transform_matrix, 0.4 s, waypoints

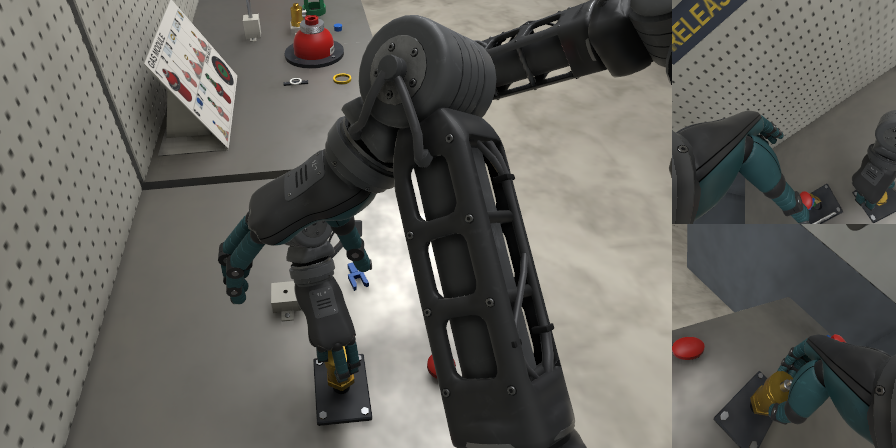R 477 -119 972, 0 0 -100, -22 98 0, 43, tips 15 17 124, 24 75 125, 7 74 125, -10 42 57. L 508 -12 1300, 0 0 -100, -100 0 0, 96, tips 15 12 123, 21 -106 124, 4 -106 125, -13 -107 122. Base. Camera 486 322 1669, -3 -73 -69, -100 8 -5
right matrix: -0.977 -0.215 0.005 0.477 -0.215 0.977 -0.001 -0.119 -0.004 -0.002 -1.000 0.972; gripper: 0.043; thumb: 0.015 0.017 0.124; index: 0.024 0.075 0.125; middle: 0.007 0.074 0.125; ring: -0.010 0.042 0.057
left matrix: 0.000 -1.000 -0.001 0.508 -1.000 0.000 -0.001 -0.012 0.001 0.001 -1.000 1.300; gripper: 0.096; thumb: 0.015 0.012 0.123; index: 0.021 -0.106 0.124; middle: 0.004 -0.106 0.125; ring: -0.013 -0.107 0.122
base: 0.000 0.000 0.000

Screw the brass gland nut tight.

right matrix: -0.884 0.467 0.006 0.478 0.467 0.884 0.008 -0.119 -0.001 0.010 -1.000 0.973; gripper: 0.028; thumb: 0.016 0.029 0.122; index: 0.023 0.067 0.123; middle: 0.006 0.067 0.123; ring: -0.010 0.043 0.055
left matrix: 0.001 -1.000 0.000 0.509 -1.000 -0.001 0.000 -0.012 0.000 0.000 -1.000 1.300
